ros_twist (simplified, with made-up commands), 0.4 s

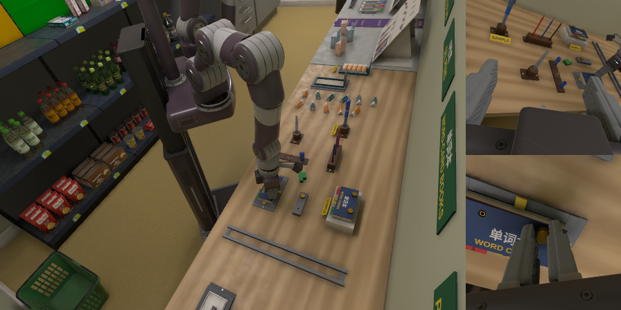R 163 -430 42, 0 1 -100, -15 -99 -1, 15. L 298 66 258, 41 -87 -29, -81 -49 33, 94. Base. Camera 39 -976 813, 3 71 -71, 96 -22 -17

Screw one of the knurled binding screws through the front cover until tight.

right_twist: {linear: {x: -0.001, y: 0.000, z: 0.000}, angular: {x: 0.00, y: 0.00, z: -0.32}}
right_gripper: {position: 0.000}
left_twist: {linear: {x: 0.000, y: 0.000, z: 0.000}, angular: {x: 0.00, y: 0.00, z: 0.00}}
left_gripper: {position: 0.094}
cmd_vel: {linear: {x: 0.000, y: 0.000}, angular: {z: 0.000}}
